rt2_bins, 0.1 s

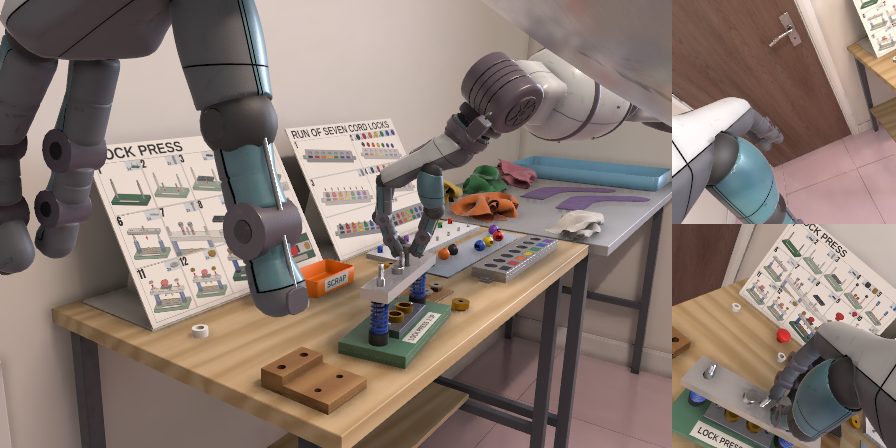R 711 -201 139, 0 -1 -100, 100 0 0, 7, tips 22 44 153, 34 70 155, 9 73 155. L 598 428 306, 0 0 -100, -100 0 0, 119, tips 22 14 152, 30 -130 154, 6 -130 154. Base. Camera 396 625 387, 45 -86 -24, -88 -47 2

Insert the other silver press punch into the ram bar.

0 128 128 125 128 128 128 255 128 128 128 128 128 128 128 128 128 128 128 128 128 128 128 0 128 128 128 128 128 128 128 128 128 128 128 128
